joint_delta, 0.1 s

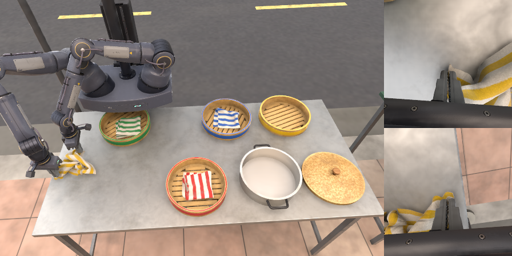R joints 36 55 17 98 117 -35 35, 446 -333 764, 0 1 -100, -12 -99 -1, 2. L joints -78 93 -33 72 40 44 133, 314 -249 764, 2 0 -100, 99 10 2, 2. Torso joints 565. Base. Camera 1112 280 1796, -65 3 -76, 7 100 -2

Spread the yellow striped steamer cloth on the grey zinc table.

R493473508514518482515498 L501473496514492519495498 B500500500
